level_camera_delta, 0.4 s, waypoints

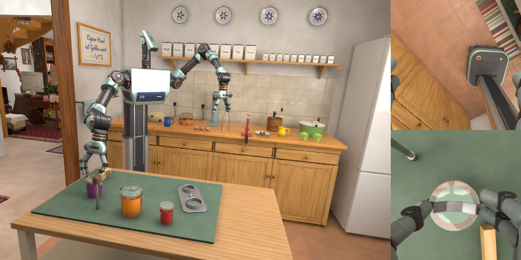R -446 471 1015, -11 96 -27, -97 -5 22, 54, tips 0 -36 145, 12 35 146, -12 35 147. L 199 260 1687, 0 100 0, -76 0 -65, 126, tips 0 75 145, 12 -74 147, -12 -74 147. Base. Camera 604, 1 24 97, 100 -5 0

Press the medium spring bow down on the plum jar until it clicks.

R500511500500500500503t500498500i500501500m500501500 L500500500500500500500 B500500500
